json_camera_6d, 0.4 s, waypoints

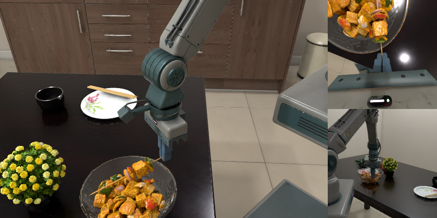R 3 107 715, 1 82 57, -50 -49 72, 2. Camera 580, -1 -82 -57
{"arm": {"position": [0.003, 0.107, 0.715], "rotation": [-0.869, 0.290, -0.401, -0.495, -0.492, 0.716], "gripper": 0.002}}

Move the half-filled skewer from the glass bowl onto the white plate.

{"arm": {"position": [0.004, 0.092, 0.704], "rotation": [-0.869, 0.290, -0.402, -0.495, -0.492, 0.716], "gripper": 0.000}}
